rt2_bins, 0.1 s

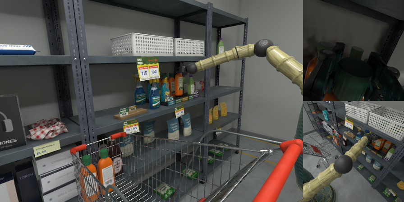R 1092 -364 657, 91 -42 -5, -42 -91 0, 38. Base. Camera 162 954 709, 68 -70 -21, -72 -69 -4

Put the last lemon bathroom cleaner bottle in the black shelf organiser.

0 128 128 126 128 128 128 190 128 128 128
